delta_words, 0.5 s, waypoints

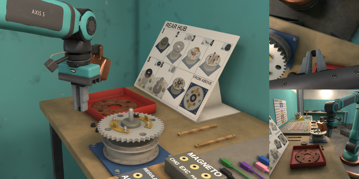R -147 341 864, 0 100 0, -85 0 52, 12. Base. Camera 438, 0 32 95, 100 0 0

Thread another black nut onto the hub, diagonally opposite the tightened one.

R right 40 up 33 near 44 ccw 64 close 12 B500500500
